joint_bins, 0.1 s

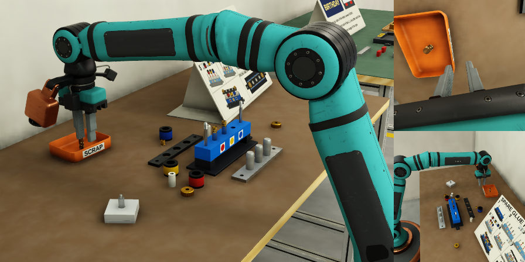R joints 12 19 79 0 82 -88, 832 -160 71, 0 0 -100, -97 24 0, 25. Camera 205 878 573, 29 -87 -39, -95 -31 -1

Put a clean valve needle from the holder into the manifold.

124 122 136 128 126 132 59
